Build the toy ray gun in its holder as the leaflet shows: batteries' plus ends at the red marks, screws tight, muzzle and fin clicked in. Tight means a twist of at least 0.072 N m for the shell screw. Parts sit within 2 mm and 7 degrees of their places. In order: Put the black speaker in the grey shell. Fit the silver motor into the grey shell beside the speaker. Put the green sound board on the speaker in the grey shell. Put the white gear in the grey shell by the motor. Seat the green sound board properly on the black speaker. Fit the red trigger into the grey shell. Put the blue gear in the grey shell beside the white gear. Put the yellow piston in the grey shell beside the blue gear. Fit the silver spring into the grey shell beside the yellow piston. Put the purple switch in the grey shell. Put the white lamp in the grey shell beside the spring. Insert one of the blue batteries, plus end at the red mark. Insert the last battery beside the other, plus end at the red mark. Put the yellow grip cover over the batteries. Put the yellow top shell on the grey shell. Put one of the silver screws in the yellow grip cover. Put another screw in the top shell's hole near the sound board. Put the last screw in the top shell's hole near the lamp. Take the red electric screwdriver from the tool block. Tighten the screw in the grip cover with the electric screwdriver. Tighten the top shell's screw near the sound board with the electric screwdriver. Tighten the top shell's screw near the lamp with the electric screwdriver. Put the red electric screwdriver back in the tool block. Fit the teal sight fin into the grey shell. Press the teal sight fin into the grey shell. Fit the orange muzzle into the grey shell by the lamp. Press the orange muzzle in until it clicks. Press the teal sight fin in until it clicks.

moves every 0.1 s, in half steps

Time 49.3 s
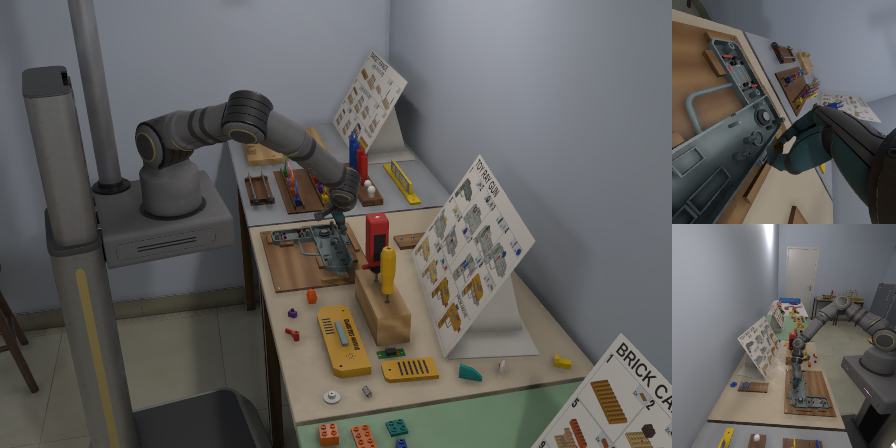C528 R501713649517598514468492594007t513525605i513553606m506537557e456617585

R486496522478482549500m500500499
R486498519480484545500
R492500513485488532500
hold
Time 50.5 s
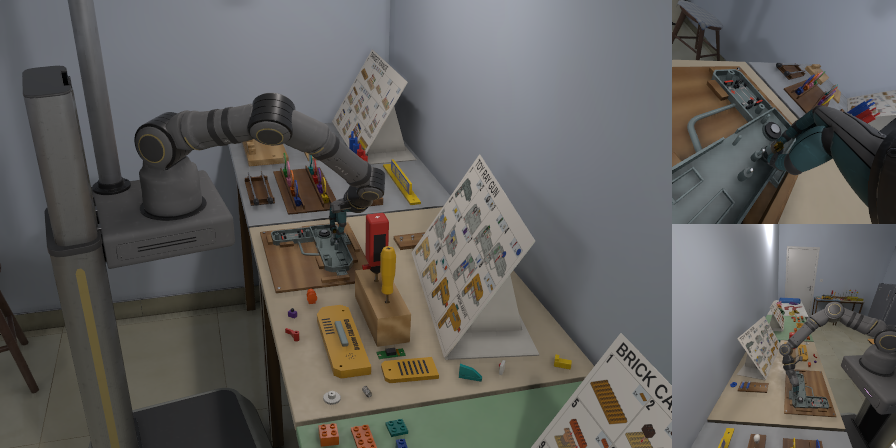C528 R498719652485599502460493591007t513525604i513553606m506537556e465624600

R500522500
hold
R500506500
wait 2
R500500500t500503499i500497499
Rt500499500i500499500
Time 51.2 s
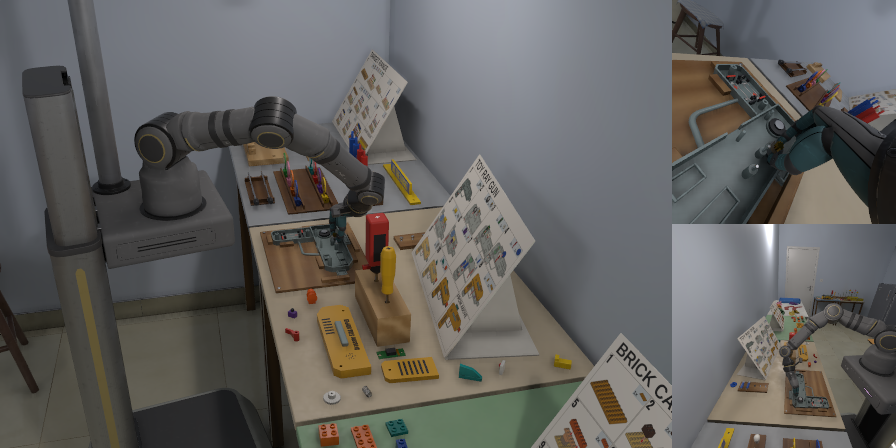C528 R498721652485599501460493591007t513525604i513553606m506537556e466626600

Ri500501500
Rt500498500i500502500
Rt500498500i500502500
Rt500497500i500503500
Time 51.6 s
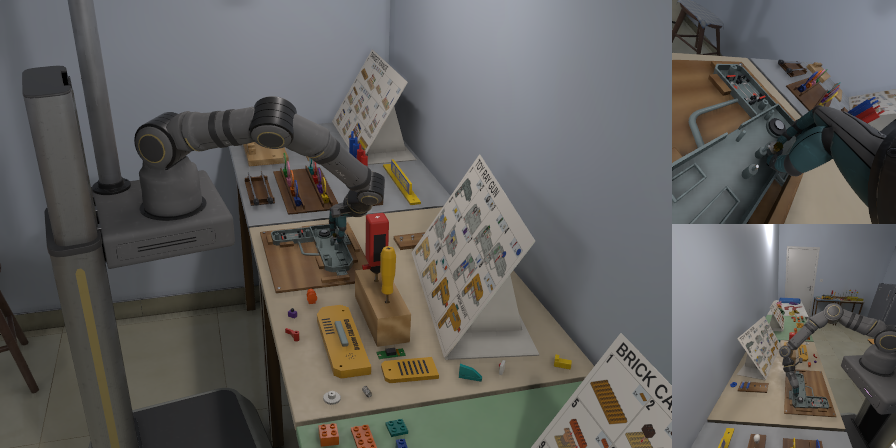C528 R498721652485599501460493592010t513523604i513555606m506537556e466626600

hold
Rt500499500m500500503
Rm500500504
Rm500500505
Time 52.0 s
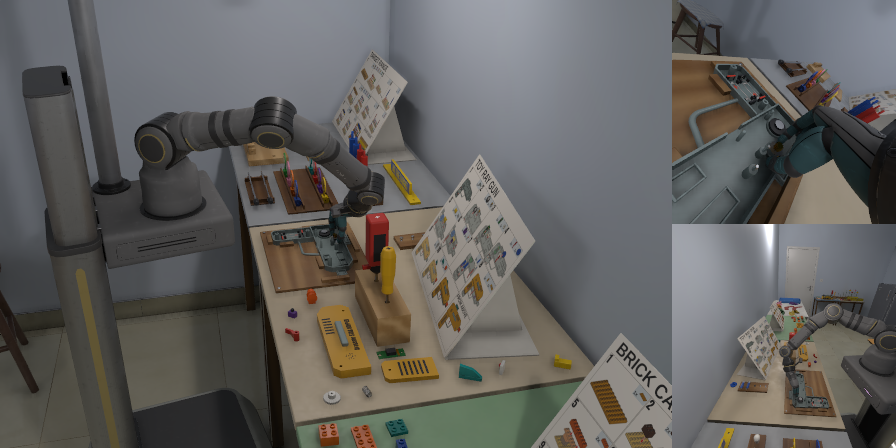C528 R498721652485599501460493592013t512521604i513558606m506536559e466626600

R500488500m500500504
R500468500m500500502
R506452501m500500502
R517446503
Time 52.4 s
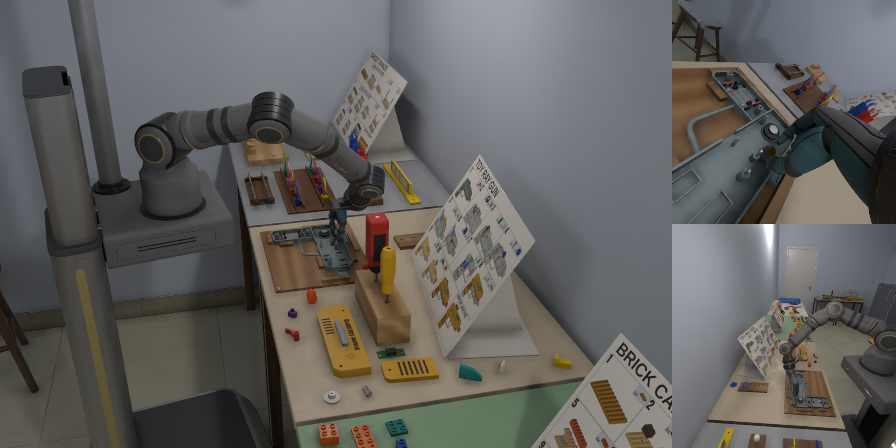C528 R498716652485599501460493592013t512521604i513558606m506536562e465624600

R521456503
hold
R507488500
R503496501
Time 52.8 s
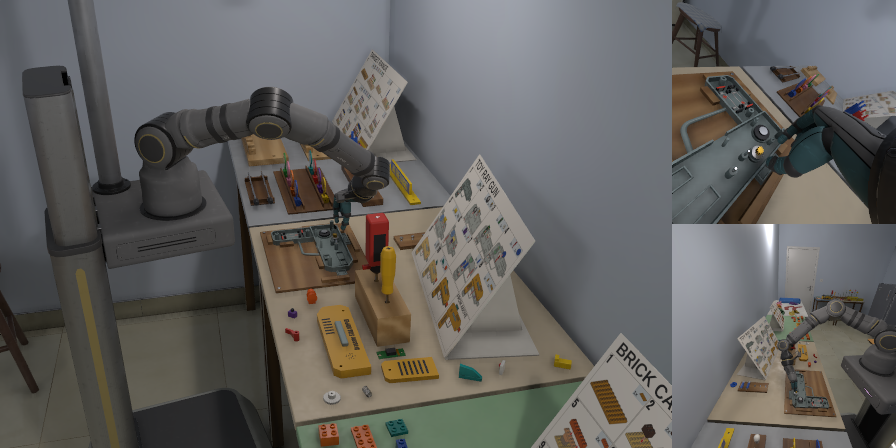C528 R501712652485599501460493592013t512521604i513558606m506536562e465622600

hold
hold
R498490472499508503500t500498500i499502499
R496480440499518503500t500496500i499503499
R494468405498530501500
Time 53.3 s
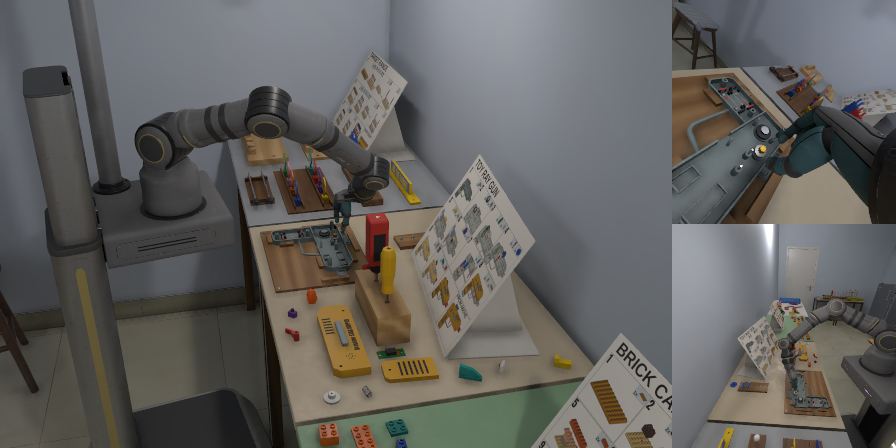C528 R501710649485599502464493593015t512520604i513559605m506536562e463620598

R490460386498536501500i500502500
R490456374498540501500
R490456371498540501500
R491456369498542501500
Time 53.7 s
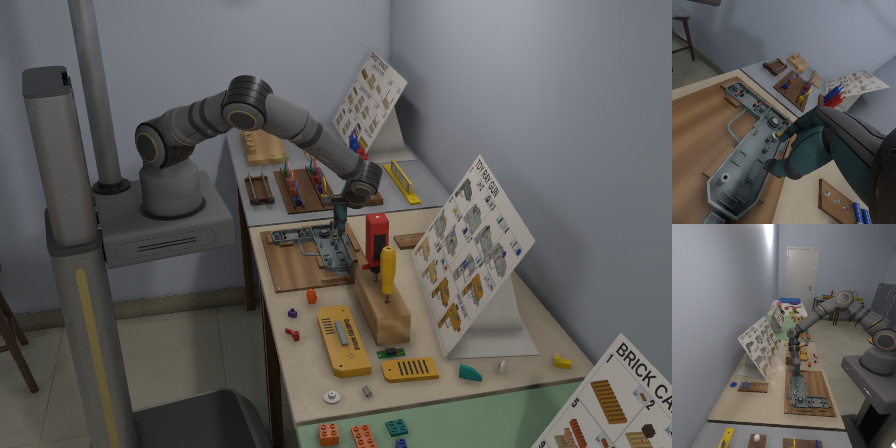C528 R499704629485599504485493599018t512518604i513561605m506536562e453611587

R491456369498542501500
R489456370498542501500
R489456370498540504500
R489456370497540502500
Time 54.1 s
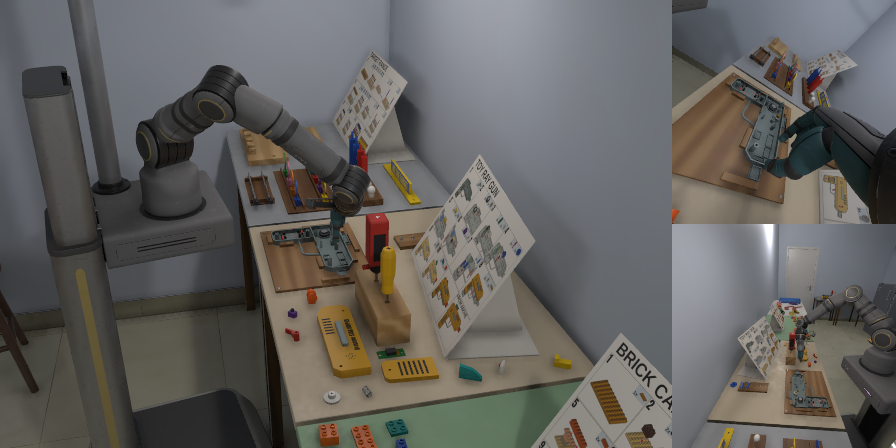C528 R497696607486599507509494599018t512518604i513561605m506536562e442604580

R492456370497542502500
R490456371498542501500
R489454370498542501500
R489456370498542501500
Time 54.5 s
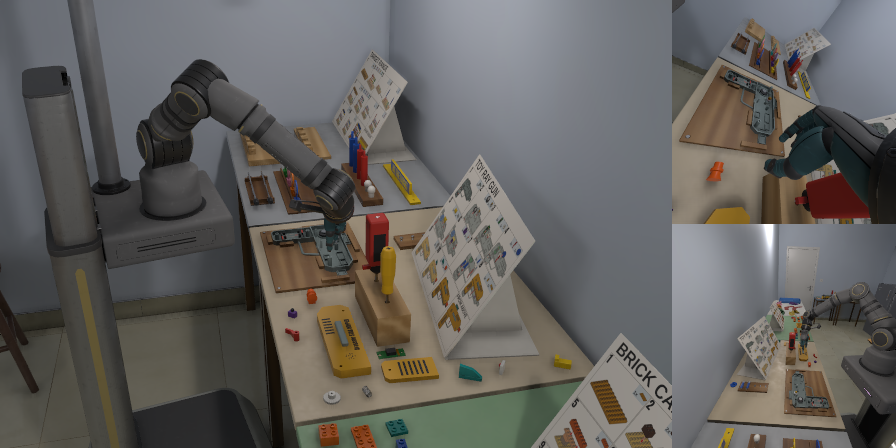C528 R495689586487599509533496594018t512518604i513561605m506536563e434601576

R492454370498540501500
R492456370498540501500
R492456370498542501500
R494462369497544502500
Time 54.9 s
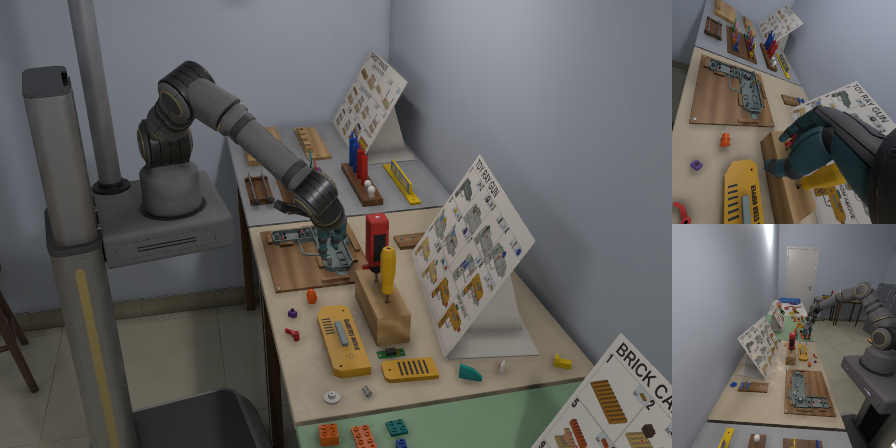C528 R494681564489599511555496584018t512517604i513561605m506536563e429601573

R502472374497546502500
R525506391498548501500
R549544412498550501500
R571576437498548501500
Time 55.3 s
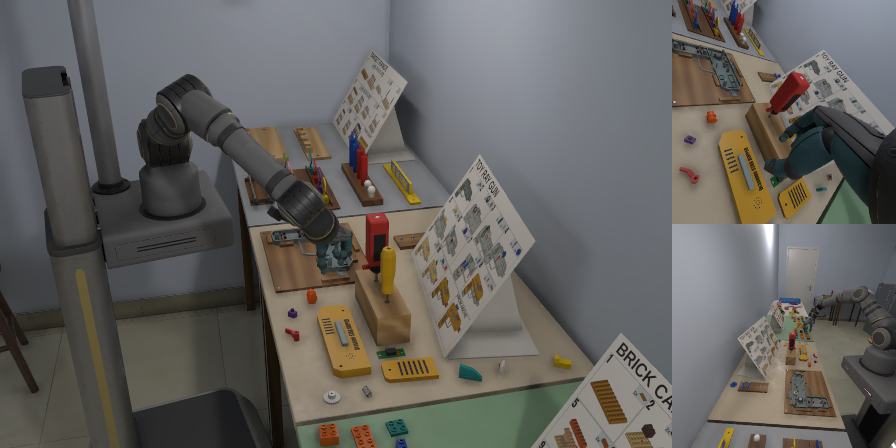C528 R497681544491599513575498566018t512517604i513561605m506536563e429607568

R583594458498546501500
R586604471498544501500
R588606477498544501500
R586608478497542502500
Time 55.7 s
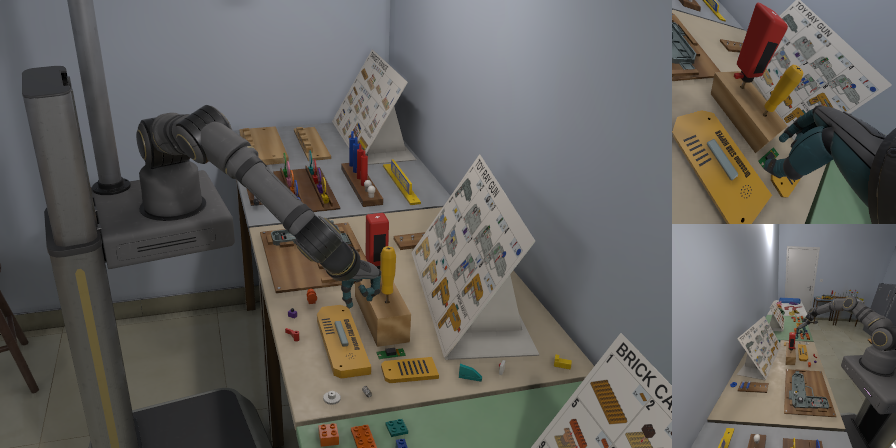C528 R508694538493599515588499547018t512517604i513561605m506536563e438621565

R586604481497542502500
R575594483498536501500
R563576486497530499500
R540550492497520499500
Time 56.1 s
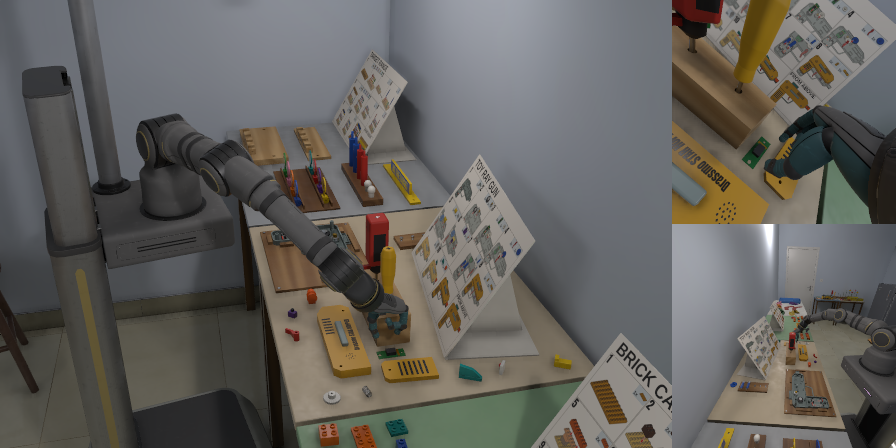C528 R523712534495599516597501524018t512517604i513561605m506536563e446639567

hold
hold
hold
hold
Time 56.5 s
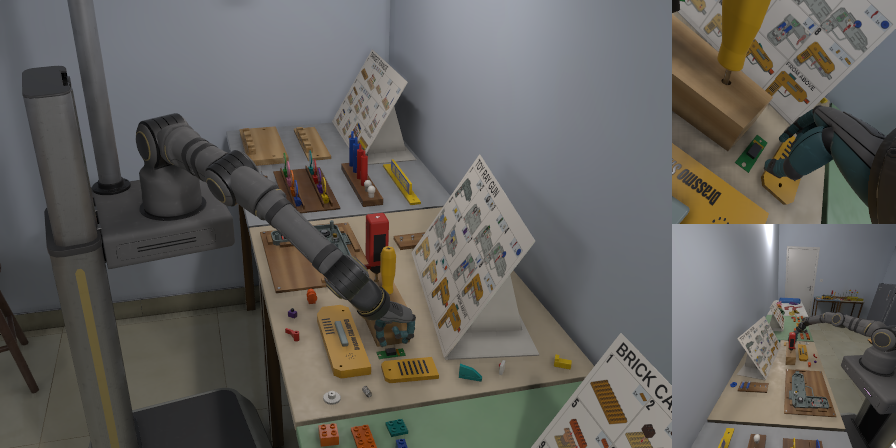C528 R525715534496599515598501519018t512517604i513561605m506536562e448643568

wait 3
R501500502
hold
hold
R499512513
R496524522500502500500
R492532527
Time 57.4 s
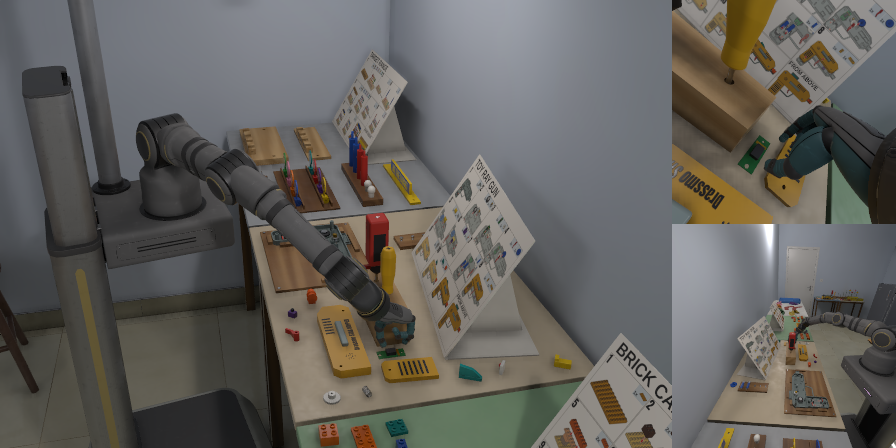C528 R525717534496599515598501520018t512517604i513561605m506536563e448642568

R492534524
R495532518
R498528511
R499520506
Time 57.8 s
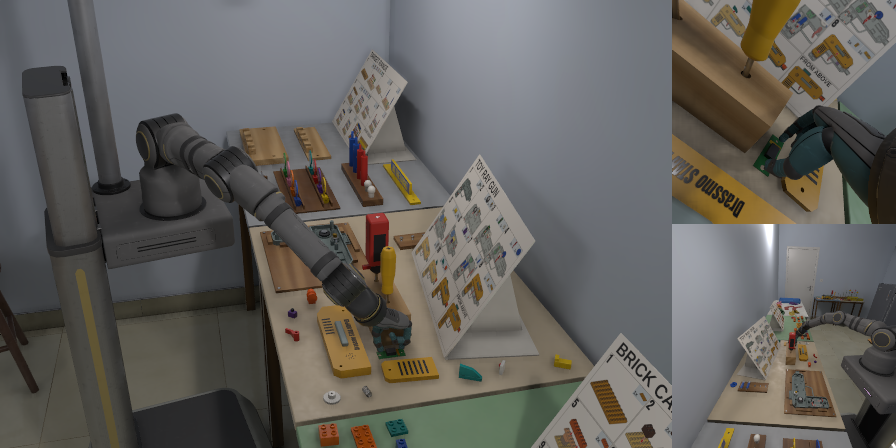C528 R524723538497599515598501519018t512517604i513561605m506536563e447641568

hold
hold
Rt500503500i500498500
Rt500506500i500496500
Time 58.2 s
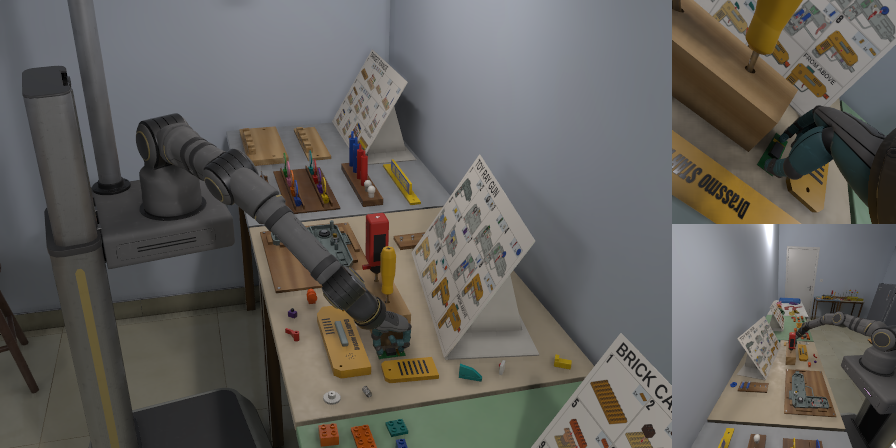C528 R524724538497599515598501519017t512519604i513560605m506536562e447642568

hold
Rt500505500i500496500
Rt500504500i500496500
Rt500504500i500496500
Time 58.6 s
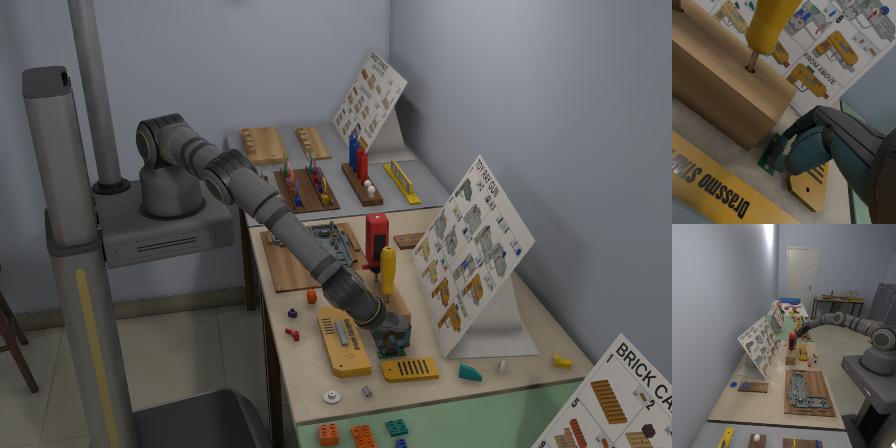C528 R524724538497599515598501519009t513524604i513556605m506536562e447642568

Rt500504500i500496500
Rt500501500i500498500
Rt501505498i501495498m500500498
Rt501508498i502492498m500500497
R500496500i501493498
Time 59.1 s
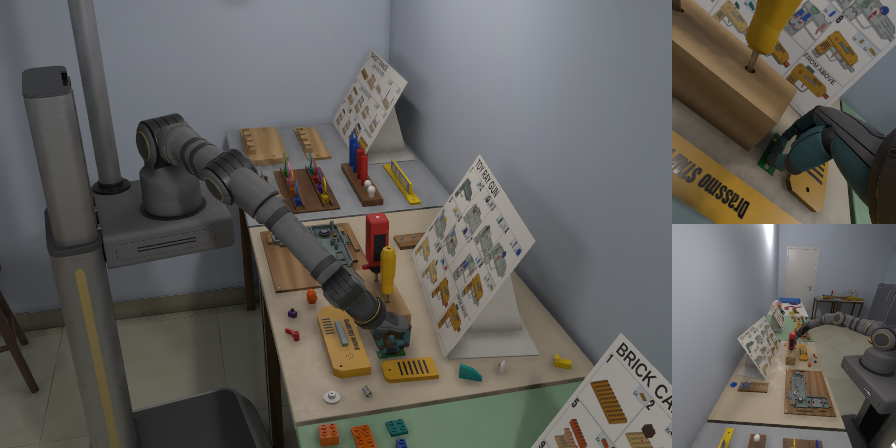C528 R524724538497599515598501519007t513525604i513554605m506537561e447642568

R500476500t501508498i501492498m500500497
R496454498m500500497
R476440485
R451436470m500500497
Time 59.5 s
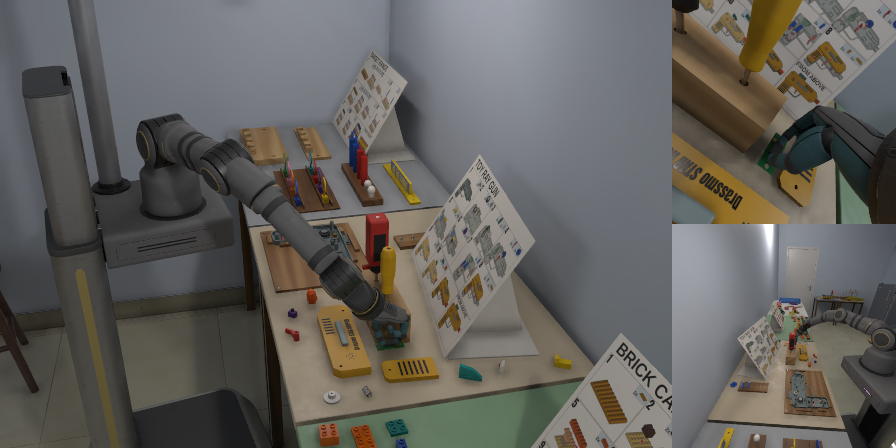C528 R522717537497599515598500519007t513526604i513554605m506537557e446637567

R423438453
R406438443
R395438438t500508498m500500498
R393440437
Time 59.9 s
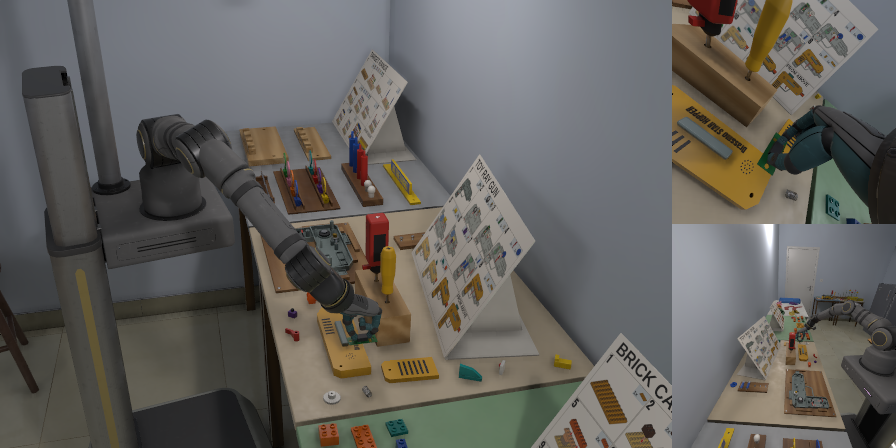C528 R507707528497599515598500518007t513526604i513554605m506537555e436626563

R393440437
R391440436m500501498
R391440436
R393440437
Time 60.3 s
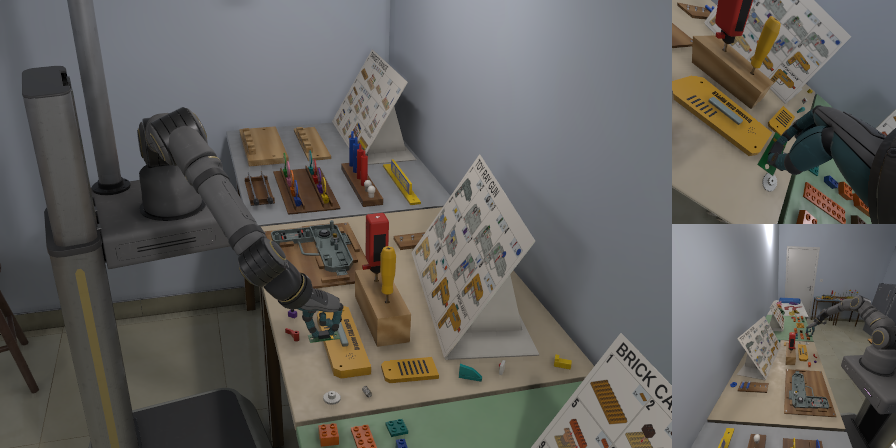C528 R488697517497599515598500519007t512526604i513554605m506538553e426618560

R393440449
R401444471
R438466523
R484492576
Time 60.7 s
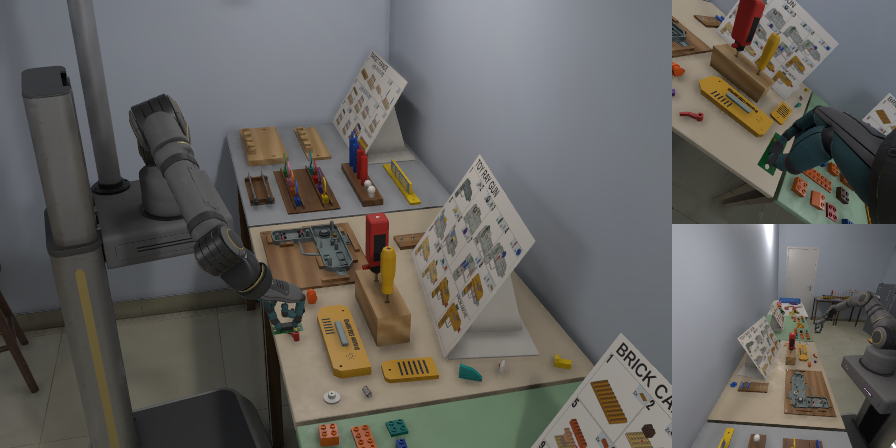C528 R474689514497599515598500519007t512526604i513554605m506538553e417612561

R521512614
R538520628
R542524633
R545524634
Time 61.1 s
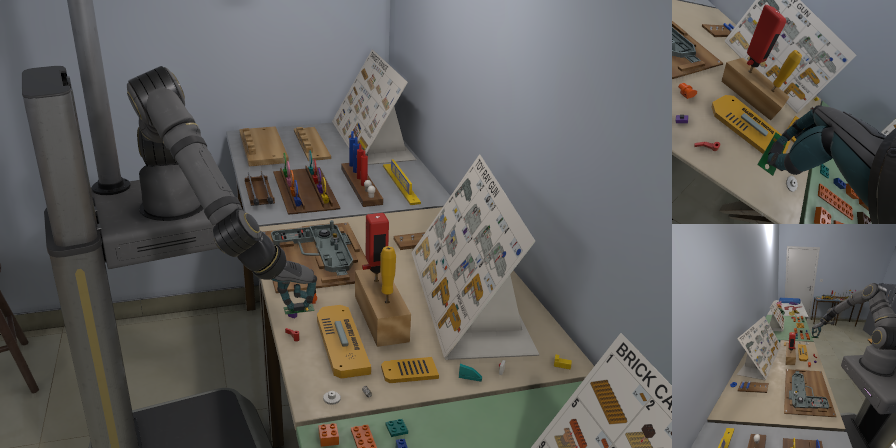C528 R480693535497599515598500519007t512526604i513554605m506538553e416601568

R545526634
R543524632
R543524632500498500500
R543524632
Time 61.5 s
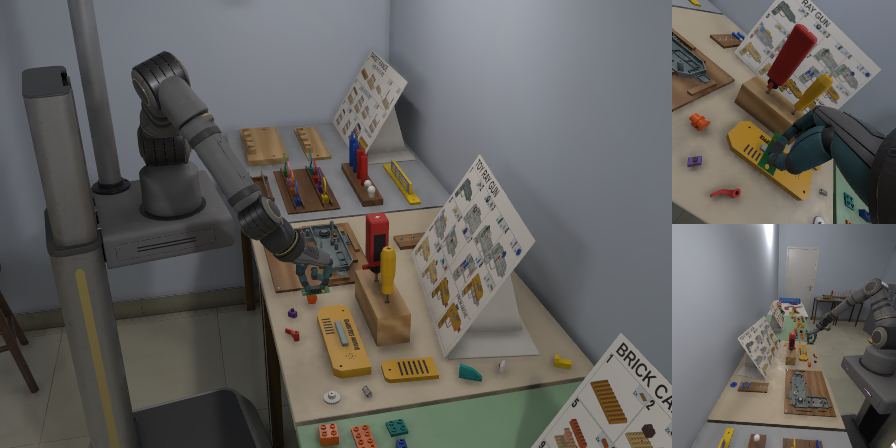C528 R487697557497599515598500519007t512526604i513554605m506538553e418596573

R545524631
R545526631
R545524631
R543524632
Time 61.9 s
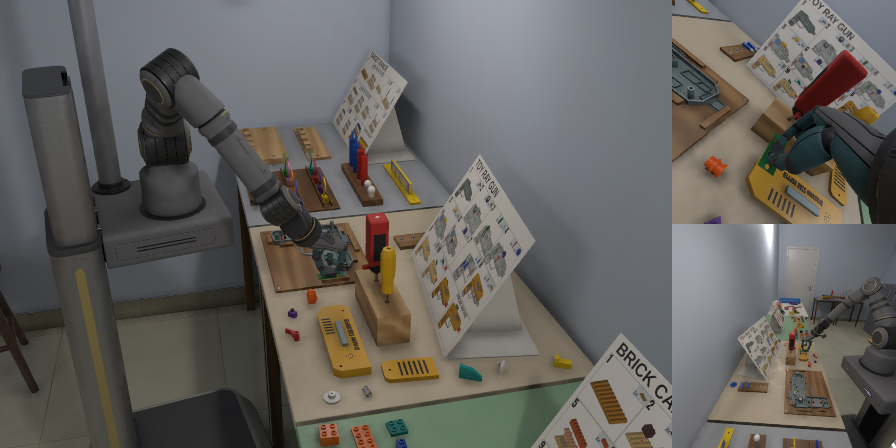C528 R494701576497599515598501519007t512526604i513554605m506538553e421595575

R543524632
R543526632
R545524631
R544524630e554548480
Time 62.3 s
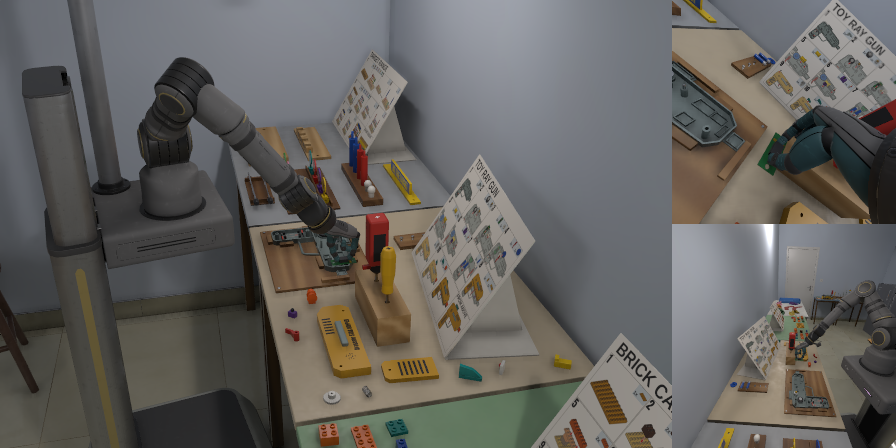C528 R501705598496599515598501519007t512526604i513554605m506538553e428599574

R544524630e562554485
R542524631t502508498
R543524632
R545524631
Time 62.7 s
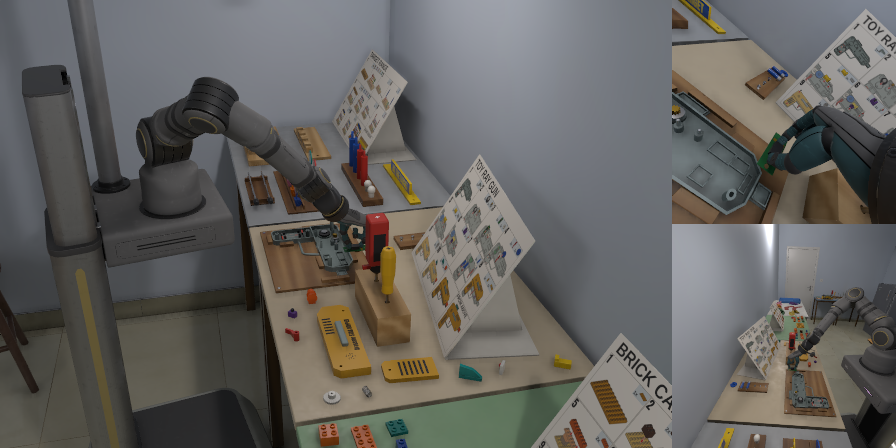C528 R510710622496599515598501520007t513526604i513554605m506538553e439608573

R543524632e582560536
R543524632e580558547
R543524632e578558558
R544524630e575554572
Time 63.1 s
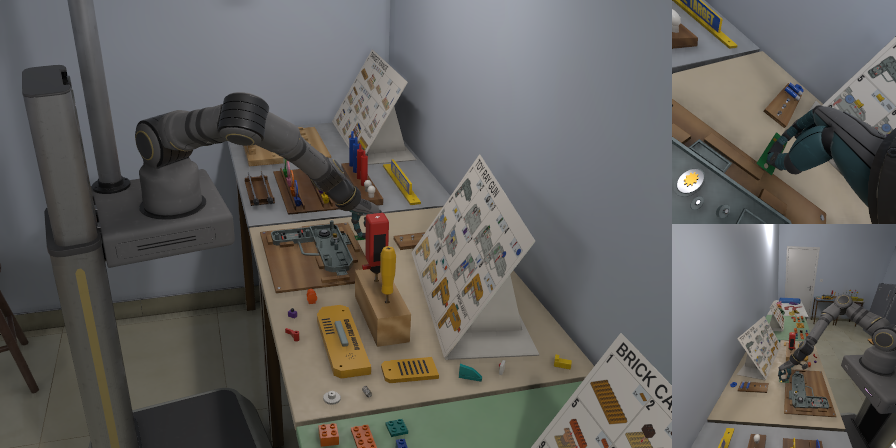C528 R517714644496599515598501519007t513526604i513554605m506538553e453618581

R544524630e569552581
R543524628e562552588
R537522615
R530518595
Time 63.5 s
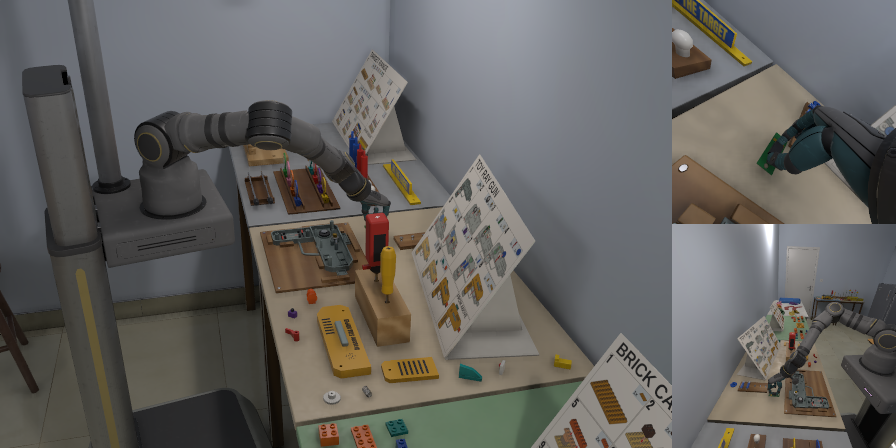C528 R524718665496599515598501519007t513526604i513554605m506538553e464626595

R520510561
hold
hold
hold
R502500499502498499500
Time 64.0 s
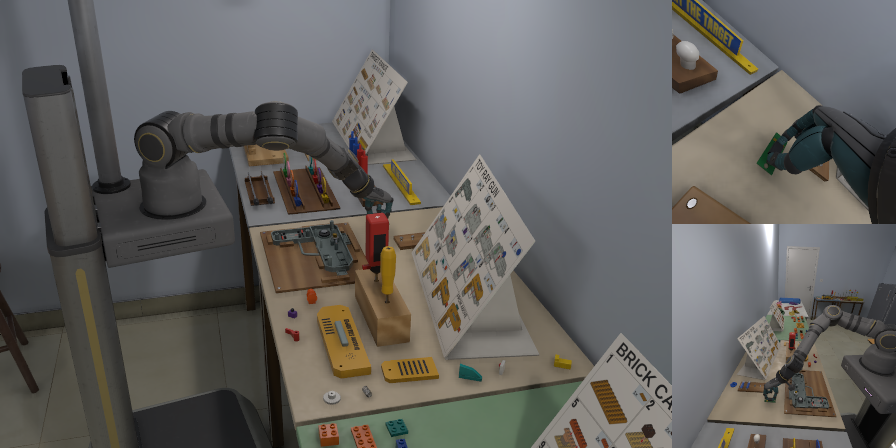C528 R526719670497599515598500519007t513526604i513554605m506538553e467629601

hold
hold
R500500500500500500500
R500506500497500499500
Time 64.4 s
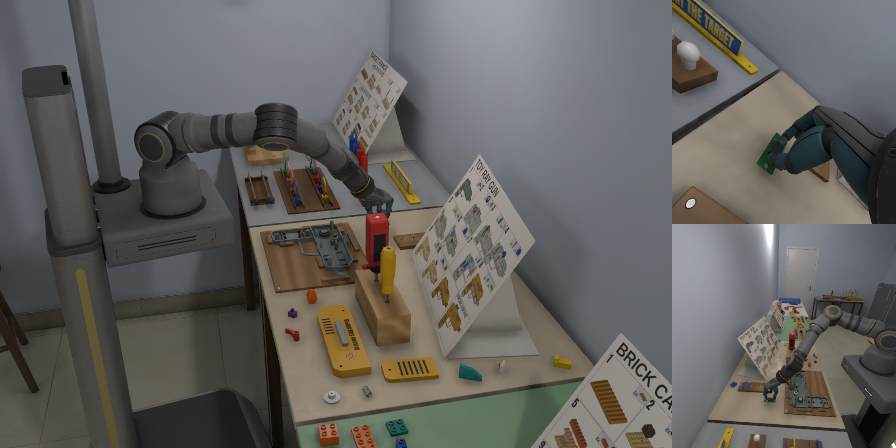C528 R526719670497599516598500520007t513526604i513554605m506538553e467629601

R500518500493498497500
R499524498491496497500t500508498
R500524500
R502516499
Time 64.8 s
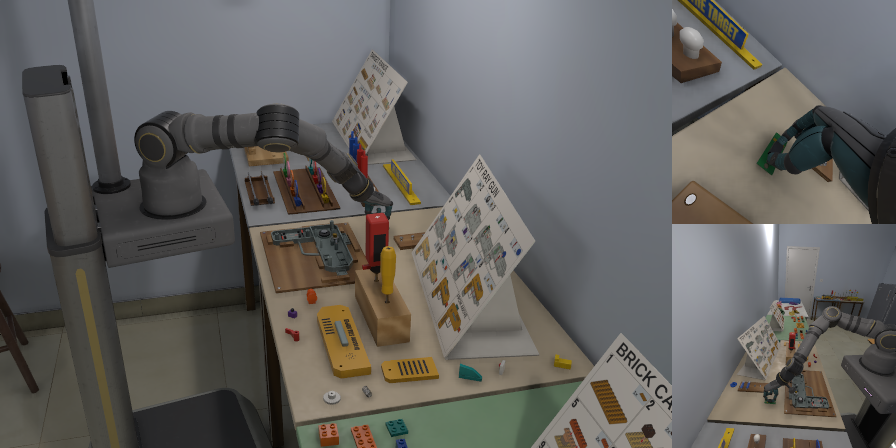C528 R526722670498599512598500522007t513526604i513554605m506538553e468630603

R502510499
hold
hold
hold
Rt500506499i501494499
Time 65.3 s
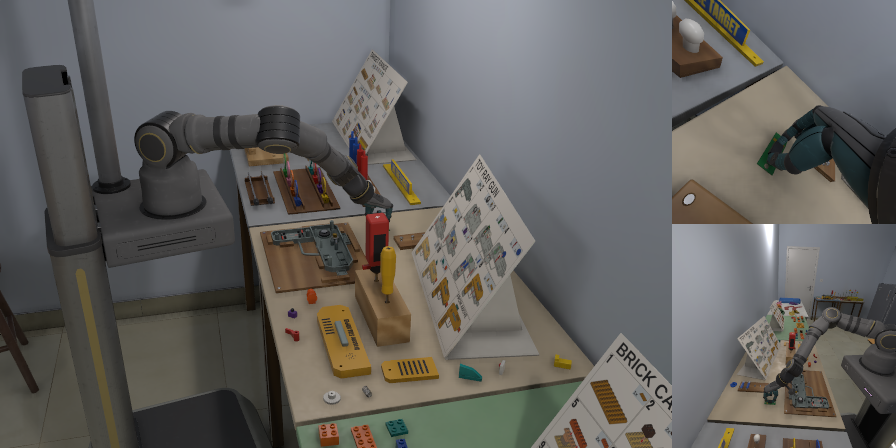C528 R526724670498599511598500522007t513526604i513554605m506538553e468631603

Rt500502500i500498500
Rt500499500i500501500
Rt500499500i500501500
Rt500498500i500502500
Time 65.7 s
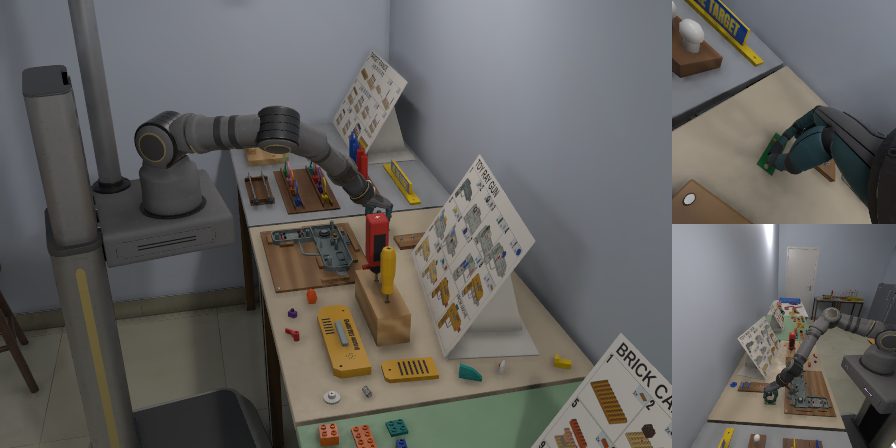C528 R526724670498599511598500522009t513525605i513556605m506538553e468631603

Rt500498500i500502500
Rt500497500i500503500
Rt500496500i500502500m500499503
Rm500499506
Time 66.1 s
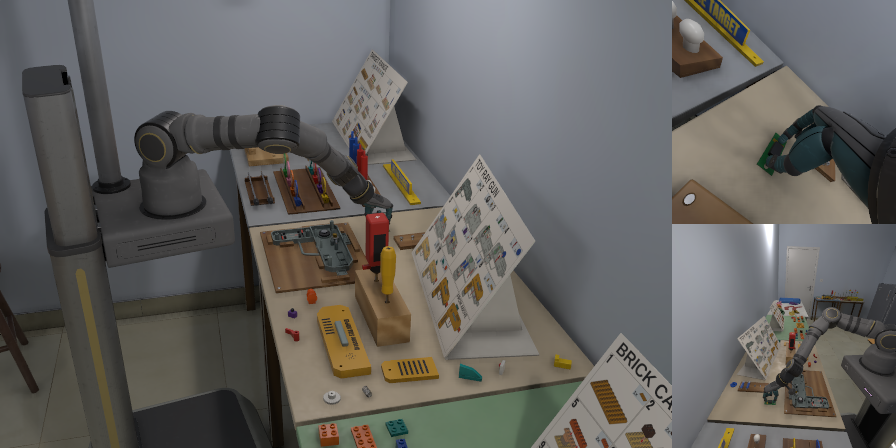C528 R526724670498599511598500522013t513522605i513558606m506537553e468631603

Rm499499507
R500496500
R500482500m500500504
R500468500m500500502e494480492
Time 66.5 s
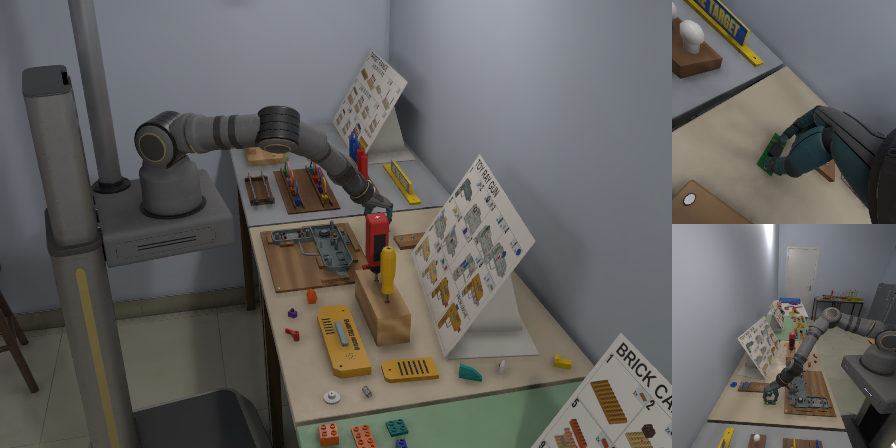C528 R526723670498599511598500522015t513520605i513559606m505536560e468631603

R499456498m500500502e493474490
R501456497
R500468500
hold
